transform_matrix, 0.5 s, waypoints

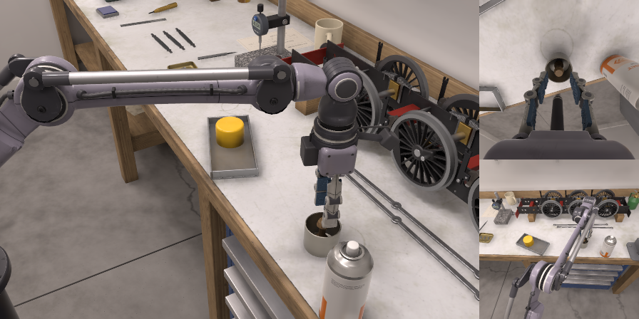R 580 -241 93, 0 0 -100, -38 -93 0, 42. Camera 179 -702 654, 37 70 -61, 88 -47 -2
matrix: 0.925 -0.379 0.004 0.580 -0.379 -0.925 -0.002 -0.241 0.004 0.000 -1.000 0.093; gripper: 0.042

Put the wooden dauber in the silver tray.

matrix: 0.925 -0.379 0.003 0.580 -0.379 -0.925 -0.002 -0.241 0.003 0.000 -1.000 0.071
